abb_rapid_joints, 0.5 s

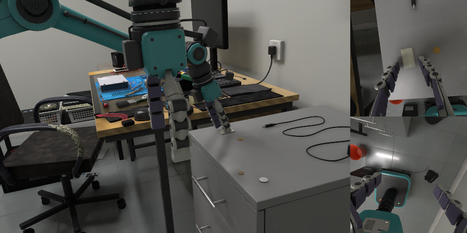R joints -6 26 124 0 90 6, 555 -126 926, 0 0 -100, 0 -100 0, 116. L joints 10 74 118 1 70 -5, 836 307 749, 33 3 -94, 9 -100 0, 48. Torso joints 103. Camera 462 -525 1108, 24 91 -33, 95 -29 -9
T_ROB_R: MoveAbsJ [-5.7,25.9,124.3,0.0,89.9,5.7], vmax, fine, tool0;
T_ROB_R: g_MoveTo 116.0;
T_ROB_L: MoveAbsJ [9.5,74.1,117.9,1.4,70.5,-4.8], vmax, fine, tool0;
T_ROB_L: g_MoveTo 48.1;
Set_torso [103.2];

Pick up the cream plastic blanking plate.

T_ROB_L: MoveAbsJ [9.5,75.2,118.5,1.4,70.5,-4.8], vmax, fine, tool0;
